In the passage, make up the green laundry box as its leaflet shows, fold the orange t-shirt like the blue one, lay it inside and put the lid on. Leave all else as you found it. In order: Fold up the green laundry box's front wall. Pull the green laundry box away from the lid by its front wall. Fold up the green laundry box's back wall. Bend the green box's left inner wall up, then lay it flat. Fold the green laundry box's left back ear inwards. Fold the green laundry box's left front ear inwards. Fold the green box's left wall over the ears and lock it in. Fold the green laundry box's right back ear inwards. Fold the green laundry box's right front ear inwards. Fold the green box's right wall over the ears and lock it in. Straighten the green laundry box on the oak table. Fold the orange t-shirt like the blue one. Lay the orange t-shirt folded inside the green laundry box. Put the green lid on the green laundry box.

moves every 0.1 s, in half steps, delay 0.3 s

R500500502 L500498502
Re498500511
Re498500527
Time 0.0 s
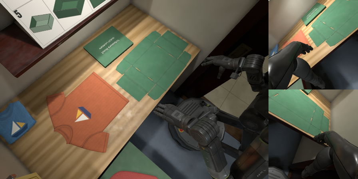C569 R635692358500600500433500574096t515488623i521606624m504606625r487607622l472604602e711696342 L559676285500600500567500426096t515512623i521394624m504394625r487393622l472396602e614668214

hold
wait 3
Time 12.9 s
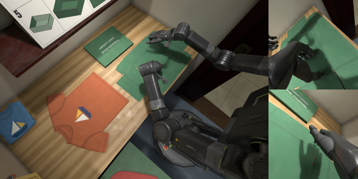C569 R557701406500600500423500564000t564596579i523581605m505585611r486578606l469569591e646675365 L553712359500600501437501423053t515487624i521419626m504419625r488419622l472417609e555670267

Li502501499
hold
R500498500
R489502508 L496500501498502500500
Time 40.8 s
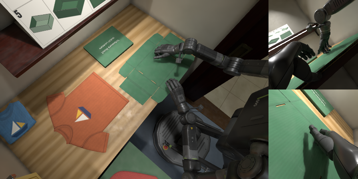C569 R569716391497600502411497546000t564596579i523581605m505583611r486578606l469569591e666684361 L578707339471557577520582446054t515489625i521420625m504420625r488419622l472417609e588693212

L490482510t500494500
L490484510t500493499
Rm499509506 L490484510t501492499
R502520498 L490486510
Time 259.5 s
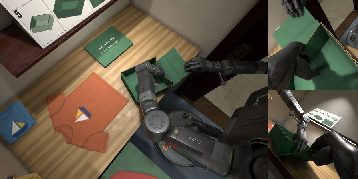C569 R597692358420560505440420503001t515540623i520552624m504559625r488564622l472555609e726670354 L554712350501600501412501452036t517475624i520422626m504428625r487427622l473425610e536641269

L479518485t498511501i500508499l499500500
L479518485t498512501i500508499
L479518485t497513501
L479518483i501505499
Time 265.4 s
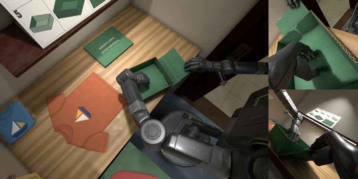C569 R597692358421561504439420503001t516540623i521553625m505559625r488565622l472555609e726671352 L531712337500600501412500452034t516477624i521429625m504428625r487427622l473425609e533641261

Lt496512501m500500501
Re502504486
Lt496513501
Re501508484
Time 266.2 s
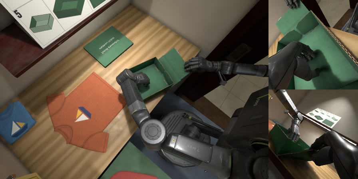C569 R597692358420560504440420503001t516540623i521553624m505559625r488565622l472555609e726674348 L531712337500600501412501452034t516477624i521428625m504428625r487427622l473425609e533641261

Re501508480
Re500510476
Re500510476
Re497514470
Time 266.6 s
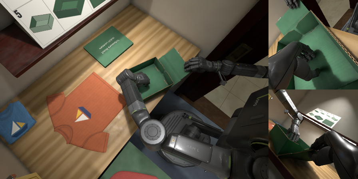C569 R597692358420560504440420503001t516540623i521553624m505559625r488565622l472555609e726675346 L531712337500600501412500452035t515478624i521427625m504427625r487427622l473425609e533641261

R498496502e493518461
Re489526447
Rr500496499e487524447
Li500494502
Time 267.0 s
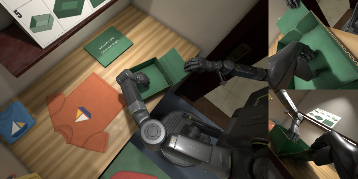C569 R597692357420560504440420502001t516540623i521553624m505559625r488565622l472555609e725678341 L531712337500600500412500452037t515479624i521427625m504427625r487427622l473425609e533641261

Lt498511501
Rr500495499
Lt499507501
Lt499506501i501495501
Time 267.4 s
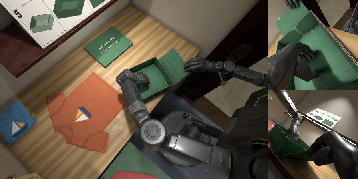C569 R597692357420560504440420503001t516540623i521553624m505559625r488565622l472555609e723682333 L531712337500600501412500452040t514482624i521427626m504427625r487427622l473425609e533641261

R500496502t503510497i500499500m500498499r500497499 Lt500505500i501495500
R499492504t501502500i500499500m500499500r500499500 Lt500504500
R499486504t500499500i500501500m500501500r500501500l500501500e506492513
R497484507498502500500t500499499i500502500m500502500r500502500l500502500e505492517 Lt500503500
R495486505t500500499i500503500m500503500r500502500l500503500e505492517 Lt500502501
R493490505m500501500 Li500497501
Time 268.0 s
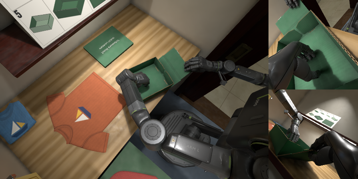C569 R597691358420560504440420503003t516538624i521553625m505559625r488565623l472555609e723682333 L531712337500600501412500452041t514483625i521426626m504427625r487427622l473425609e533641261

R494488503t500500499i500502500r500502500l500502500 Lt501501501
R492490501t500493500i500510500m500505500r500507499l500510500 Lt501501500
R490490500t500491500i500510500m500506500r500505499 Lt501500500i500498500
R488490500t500491501i500508501r500501499l500508500e498492527 Lt501499500
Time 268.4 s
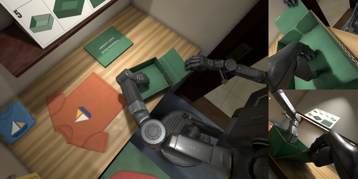C569 R597688359420560505440420504008t515536623i521556625m505561625r488567623l472558609e724680337 L531712337500600500412500452041t514482625i521426626m504427625r487427622l473425609e533641261

R487490498t500493501i500504501r500497500l500505500e497494521 Li500499500
R487490498t501496501r500496500 Lt502498500
R487490498m499501500
R487492498 Lt502497500i499500501m500501500
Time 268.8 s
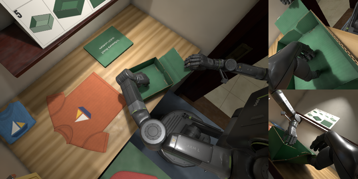C569 R596686359420560505440420504026t514525624i521566625m505567625r488571621l472568609e724678342 L531712337500600500412500452041t514482625i521425625m504427625r487427622l473425609e533641261

R486492498t501502500 Lt502496500i499501501
R486490498t501499500i500504500m500504500r500504500l500504500
R486490498t501496500i500507500m500507500r500507500l500507500 Lt503495500i500501500
R487492498 Li500502500
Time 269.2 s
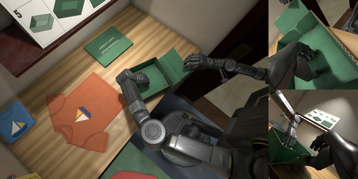C569 R594684358420560504440420504031t514521625i521567625m504568625r488568622l472570610e722679342 L531712337500600500412500452041t514482625i521426625m504427625r487427622l473425609e533641261

R487492498t501498499m500503500 Lt503494500
R486492498
R486492498t502501499 Lt504493500i500503500
R486492498t501503500 Lt504492500
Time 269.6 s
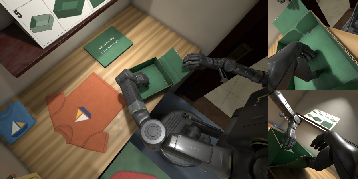C569 R592683358420560504440420504042t515517625i521573625m504574625r488575622l472577610e719683338 L531712337500600501412500452040t514482625i521425626m504428625r487427622l473425609e533641261

R487492498 Li499504500
R486492498t500504500 Lt504492499
R486492498t500504500 Lt504491499i499505500
R486492500t500505500
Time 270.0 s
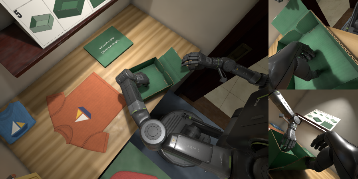C569 R590681357420560504440420504043t516516624i521574625m504574625r488575622l472577610e716685335 L530712337500600500412500452040t514481625i521425626m504428625r487427622l473425609e533641261

R488492500 Li499506499
R488492500t500504500 Lt504491499
R486490498t500501500i500502500m500502500r500502500l500502500 Li500507499
R486492498t499500500 Li500506499
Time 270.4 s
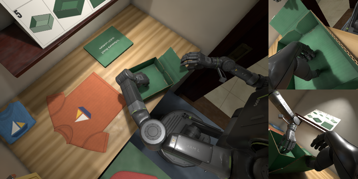C569 R589679357420560504440420504041t516519624i521574625m504574625r488575622l472577610e713688333 L531712337500600501412500452039t515480625i521425626m504428625r487427622l473425609e533641261

R486494498 Lt504491498
R485494496 Li500507499
R485494496
R485494496t500501500 Lm500499500
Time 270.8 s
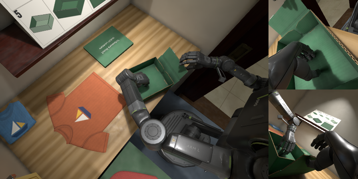C569 R587678356420560505440420504043t515518624i521576625m504576625r488577622l472579610e709690331 L530712337500600500412500452038t515480625i521426625m504428625r487427622l473425609e533641261

R486496498t500501500 Li500505500
R486496498e486506500 L499528492t501496500m500498501
R486494498t500501500e486506500 Lt501497500
R485494496e485506496
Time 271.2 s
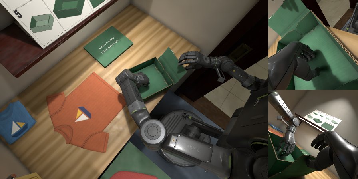C569 R585677356420560505440420504043t515518624i521576625m504576625r488577622l472579610e706691329 L531712337500600501412501452032t517476623i521428625m504429625r487427622l473425609e533641261

R483494497 Lt500498500
R483496497 Lt500499501i500504500m500498501
R486496498 Lt499499501
R486496498 Lt499500501
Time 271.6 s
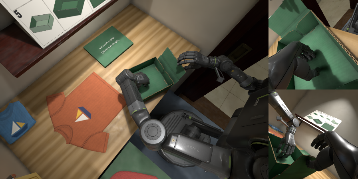C569 R582676355420560505440420504044t515517625i521576625m504576625r488577622l472579610e703692329 L531712337501600501412501452032t517476624i521428625m504428625r487427622l473425609e533641261

R486494498 Lt499501501m500498500
R483494497 Lt498502501i501503500
R483496497 Lm500498500
R483498497 Lt497503500
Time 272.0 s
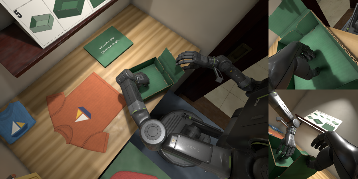C569 R580675354420560504440420504044t515517625i521576625m504576625r488577622l472579610e700694328 L531712337500600501412500452032t517475624i521428625m504428625r487427622l473425609e533641261

R485498496 Lt497504500m500501500
R485498496t501502499 Lt497505500
R483498497 Lt496505501i500502500
R483498497 Li500501500
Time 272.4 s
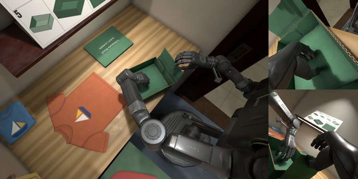C569 R578674353420560504440420504044t515517625i521576625m504576625r488577622l472579610e696695326 L531712337500600501412500452033t517476624i521429625m504426625r487427622l473425609e533641261

R483498497t500502500
R483500497 Lt495506501i501500500
R484500499
R484498499 Li501499500m500501500
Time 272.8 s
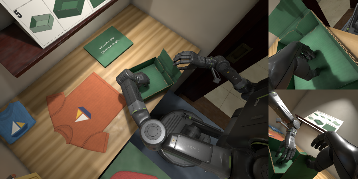C569 R576673353420560504440420504044t515517624i521576625m504576625r488577622l472579610e693696325 L531712337500600501412500452033t517476624i521429625m504427625r487427622l473425609e533641261

R483498497 Lt495507500
R483498497e488502500 Lt494508500
R485498496 Li500498501
R486498498 Lt494508501
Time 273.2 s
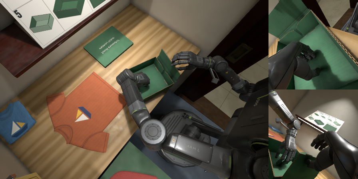C569 R573673352420560504440420504043t515518624i521576625m504576625r488577622l472579610e690696324 L531712337500600500412500452033t516476624i521429625m504427625r487427622l473425609e533641261

R483498497
R483500497 Lt494508501i501497501
R483500497500500498500 Li501496501
R484502499t500501501 Lt493509501
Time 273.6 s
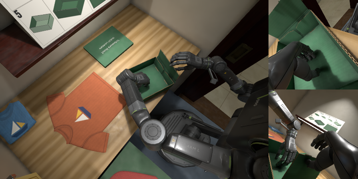C569 R571672351420560505440420504043t515518624i521576625m504576625r488577622l472579610e688697324 L531712337500600501412501452033t516477624i521430625m504428625r487427622l473425609e533641261

R482500499500500498500 Li501495501m500500501
R484502499500500498500 Lt493510501
R484500499
R484502499500500498500 Li501494501
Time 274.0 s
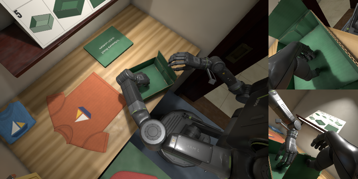C569 R569672350421561505439421504043t515518625i521576625m504576625r488577622l472579610e685697323 L531712337500600501412501452033t516477624i521430625m504428625r487427622l473425609e533641261

R484504499499498496500t500500499
R484504499 Lt493510501
R484504499499498496500 Lt493510501
R483506497 Li500494501
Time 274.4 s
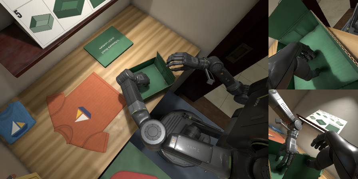C569 R566672350421562504438421504043t515518625i521576625m504576625r488577622l472579610e682697322 L531712337500600501412500452034t515477624i521429625m504428625r487427622l473425609e533641261

R483506497 Lt494511500m500499500
R484506499500500498500i500499500r500499500l500499500
R484506499499498496500t501505500i500497500m500499500e489500508
R484508499499498494500t501510499i500495499m500498499e487500508 Lm501500500
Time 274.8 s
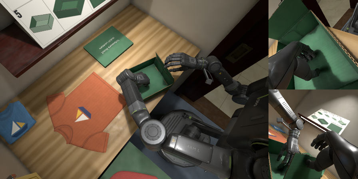C569 R564673349423564503437423503044t515517624i521576625m504576625r488577622l472579610e679697322 L531712337500600501412500452035t515478624i521428625m504428625r487427622l473425609e533641261

R484508499499498494500t501501500i500501500m500499500
R484508499499498494500i500502500 Lt497508501
R486508498501498494500 Lt497507501
R486510498501500494500t501498501 Lt498507501
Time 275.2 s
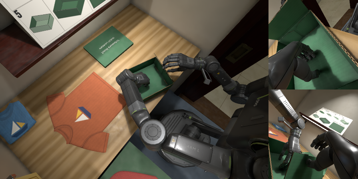C569 R562674349425566502434425503038t514521624i521572625m504575625r488576622l472578610e677697323 L531712337500600501412501452038t513480624i521428625m504427625r487427622l473425609e533641261

R486510498499500494500t501499501r500499500l500499500
R486512498499500494500t501504500i500497500m500499500 Lt499507501m499500500
R487512498499498494500t500499500i500499500 Lt499506501
R488512500499500494500 Lt500506501
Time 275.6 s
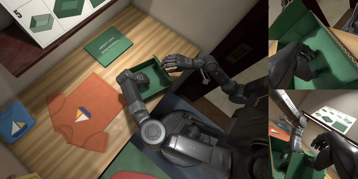C569 R560676348427569502431427502040t515520624i521575625m504575625r488576622l472578610e674697323 L531712337500600500412500452037t513480624i521427625m505427625r487427622l473425609e533641261

R488510500499500494500
R486512500501500494500t500497500
R488512500501500494500 Lt501506501
R490512502 Li499495501
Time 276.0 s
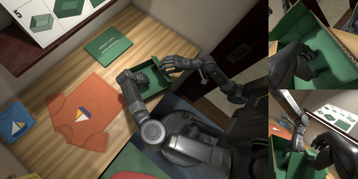C569 R558678347430572501428430502038t515521624i521574625m504574625r488575622l472577610e671697323 L531712337500600501412500452037t513479624i521427625m504427625r487427622l473425609e533641261

R494508501499500496500t500497501
Rt500496501 Lt502506501i499496501
hold
Rt500495501
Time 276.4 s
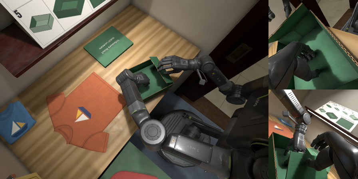C569 R557679347433574501426433502038t515521624i521574625m504574625r488575622l472577610e669697322 L531712337500600501412500452037t513479624i521427625m504427625r487427622l473425609e533641261

Rt500499500i500498500m500498500r500497500l501498500 Lt503505501
R501506504500500502500t501506499i500497500l501497500 Lt503505502
R503508506499500504500t501516497i500492499m500496499 Lt504505502
R507510507499500506500t502523494i500489497m500495498
R505510507t500496501i500502500m500500501 Li499497501
R507510507501500504500t500486503m500502501 Lt504506501
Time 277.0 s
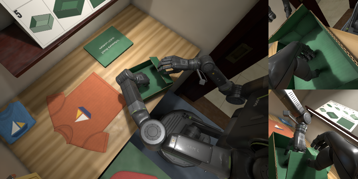C569 R557680347433574501426433502036t515521624i521572625m504573625r488573622l473575610e669697322 L531712337500600501412500452037t513479624i521427626m504427625r487427622l473425609e533641261

R505508507501500504500t499479504
R507510505501500504500t500484502e524500508 Lt505505500i500497500
R505512505t501487501m500501500r500501500l500501500e522498508 Li500498500
R505512505499500496500e511498506
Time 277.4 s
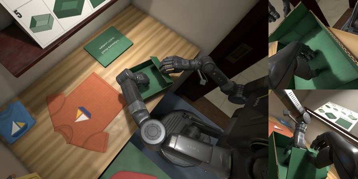C569 R559681348431572501428431502026t515530623i521570625m504571625r488572622l473574610e673697323 L531712337500600500412500452037t514479625i521427626m504427625r487427622l473425609e533641261

R501512506498500490500
R501512506500500486500t502495501
R499512506499500484500
R501514506499500484500t502497501 Lt505504500i499498500
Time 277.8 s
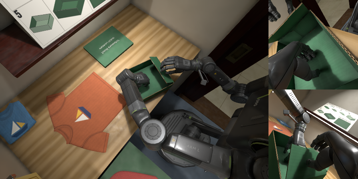C569 R561682349430571501429430502039t514518624i521572625m504572625r488573622l473575610e676697324 L531712337500600501412500452037t514479624i521427626m504427625r487427622l473425609e533641261

R501514506499500484500
R501512506499500484500t501491500i500507500m500506500r500506500l500506500 Lt506504501
R499510508500500486500t501486499i500509500m500508500r500508500l500508500 Li499499501
R499508508500500486500t501487499i500509500
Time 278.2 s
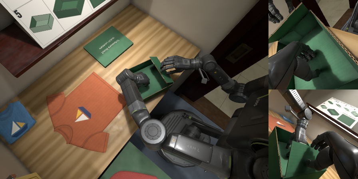C569 R562684350437578501422437502039t515518625i521572625m504572625r488573622l473575610e674697325 L531712337500600501412500452038t514480624i521427625m504427625r487427622l473425609e533641261

R500506510500500486500t500497499i500507500 Lt506503501
R498504511500500486500t499504500
R497506509500500486500t499506500
R499506508500500488500t499498500i500508500m500507500r500507500l500507499 Lt507503501i499499501
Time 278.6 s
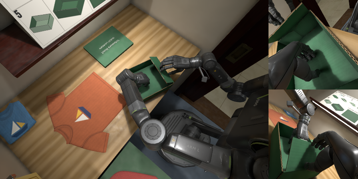C569 R563686351445583501417445502058t516507624i521579625m504580625r488580622l473582610e672697326 L531712337500600501412500453038t514480624i521427625m504427625r487427622l473425609e533641261

R501508508499500494500i500509500m500508500r500508500l500505500
R501508508i500509500 Lt507502501i499500500
R501510506500500502500l500501500
R501508506i500502500l500502499
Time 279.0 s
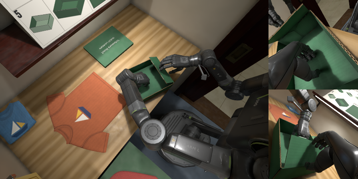C569 R564687353452588501412452502058t515510624i521585625m504582625r488583622l473585609e668696329 L531712337500600501412500453038t514480624i521427626m504427625r487427622l473425609e533641261

R501508506500500502500
R501508506498500502500t500499500m500501500r500501500l500502499
R499510504499500506500i500497500l500500501
R498512502499500508500i500496501 Lt506502501i499501501
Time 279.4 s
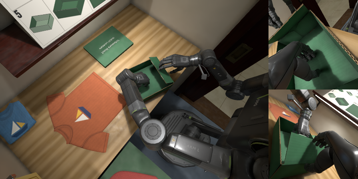C569 R565688354452587501413452502070t515506624i521594625m504588625r488589622l473589609e670696329 L531712337500600501412500453038t515479624i521427625m504427625r487427622l473425609e533641261

R500512502502500510500i500495501l500501500 Lt506501501
R500512502502500510500i500495501l500501500e524502500
R498512500500498510500i500495500 Li499501500
R496512501500498510500i500495500
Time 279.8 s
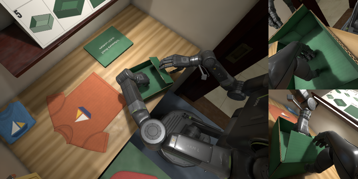C569 R566689354448585500415448502071t515505624i521594625m504589625r488589622l472590609e673697328 L531712337500600501412500453038t515479624i521427625m504427625r487427622l473425609e533641261

R498510500500498510500
R498512500t500503500i500495500m500496500r500496500l500497501
R494510501500494498500t501505500i500497500m500499500
R492508501500492490500t501514500i500493500m500497500r500497500
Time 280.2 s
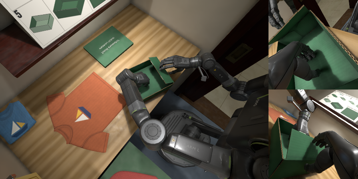C569 R566691354441581500419441501070t515505624i521590625m504589625r488589622l472591609e677697328 L531712337500600501412500453037t515479625i521427626m504427625r487427622l473425609e533641261

R490506504502490487500t501523498i500487500m500494499l500499500
R490508504502490486500t500497500i501496500m500498500 Lt506500500
R490506504500492488500t500490500
R490506502500492486500t499491500i501498500m500499500r500497500 Li500502500
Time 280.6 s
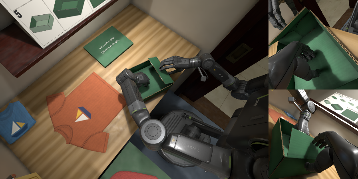C569 R565692354441581498419441499062t515511624i520589625m504587625r488586622l472588610e678697330 L531712337500600501412500453037t515479625i521427626m504427625r487427622l473425609e533641261

R490506502502492486500t500498500m500498500l500499500
R490506502501490484500t500502500i500497500
R490508502501490484500 Li499502499
R490506502503492483500l500498500 Lt506499500
